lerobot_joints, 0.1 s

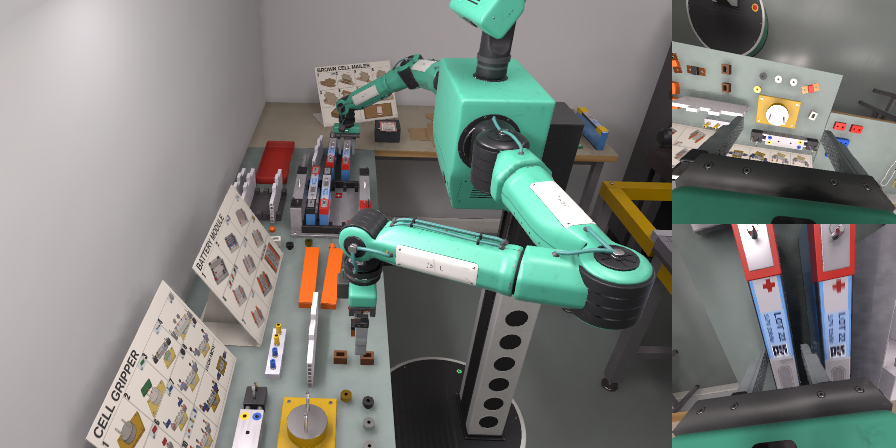R joints 41 76 -79 47 -72 56 -124, 387 -835 81, -2 -1 -100, 100 -3 -1, 47. L joints 87 102 -90 127 89 -87 26, 354 503 353, 0 0 -100, 0 100 0, 110. Torso joints 867. Base. Camera 388 1228 1056, 2 -84 -55, -100 -3 1
{"right_j1.pos": 41.1, "right_j2.pos": 76.1, "right_j3.pos": -79.3, "right_j4.pos": 46.9, "right_j5.pos": -71.6, "right_j6.pos": 56.3, "right_j7.pos": -123.8, "right_grip.pos": 43, "left_j1.pos": 86.8, "left_j2.pos": 101.7, "left_j3.pos": -90.0, "left_j4.pos": 127.2, "left_j5.pos": 88.7, "left_j6.pos": -86.9, "left_j7.pos": 25.5, "left_grip.pos": 100, "t1.pos": 866.7, "forward.pos": 0.0, "left.pos": 0.0, "turn_left.pos": 0.0}

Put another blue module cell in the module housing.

{"right_j1.pos": 41.1, "right_j2.pos": 76.0, "right_j3.pos": -79.3, "right_j4.pos": 46.7, "right_j5.pos": -71.5, "right_j6.pos": 56.4, "right_j7.pos": -123.9, "right_grip.pos": 6, "left_j1.pos": 86.8, "left_j2.pos": 101.7, "left_j3.pos": -90.0, "left_j4.pos": 127.2, "left_j5.pos": 88.7, "left_j6.pos": -86.9, "left_j7.pos": 25.6, "left_grip.pos": 100, "t1.pos": 866.7, "forward.pos": 0.0, "left.pos": 0.1, "turn_left.pos": 0.0}
